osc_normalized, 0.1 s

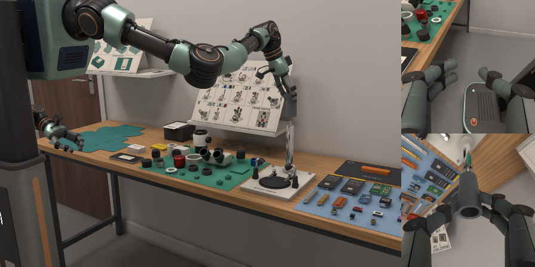R 519 -660 295, 26 -33 -91, 79 61 0, 27, tips 0 -22 145, 12 22 146, -12 22 147. L 217 91 101, 0 -88 -47, -100 0 0, 30, tips 0 24 145, 12 -23 146, -12 -23 146. Base. Camera -756 -1019 532, 84 47 -27, 48 -87 -3

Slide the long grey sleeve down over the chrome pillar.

[0.001, 0.001, -0.045, 0.006, 0.000, 0.000, 0.81, 0.000, 0.000, 0.000, 0.000, 0.000, 0.000, 0.000, 0.000, 0.000, 0.000, 0.000, 0.000, 0.000, 0.000, 0.000, 0.53, 0.000, 0.000, 0.000, 0.000, 0.000, 0.000, 0.000, 0.000, 0.000, 0.000, 0.000, 0.000]
